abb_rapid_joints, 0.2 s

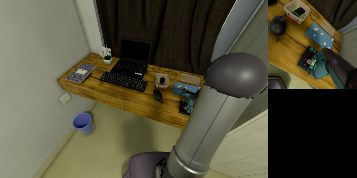R joints 21 25 -15 114 31 23 -40, 441 -211 55, -23 8 -97, 92 -32 -24, 15, tips 15 28 124, 15 72 127, 7 44 74, -10 40 66, -22 39 60. Torso joints 558. Base. Camera 21 154 693, 68 1 -74, 1 -100 0
MoveAbsJ [20.6,24.8,-14.6,113.6,30.9,22.5,-40.0], vmax, fine, tool0;
g_MoveTo 15.1;
Set_thumb [15.1,27.7,124.1];
Set_index [14.8,71.8,126.7];
Set_middle [6.7,43.7,74.1];
Set_ring [-10.0,40.3,65.9];
Set_little [-21.7,38.6,59.8];
Set_torso [558.4];
Set_base [0.0,0.0,0.0];

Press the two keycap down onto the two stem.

MoveAbsJ [22.3,27.9,-14.0,108.2,31.8,23.5,-40.4], vmax, fine, tool0;
g_MoveTo 14.5;
Set_thumb [15.0,27.6,124.0];
Set_index [14.8,68.9,125.7];
Set_middle [6.6,43.2,73.5];
Set_little [-21.5,38.6,60.0];
Set_base [0.1,0.0,0.0];
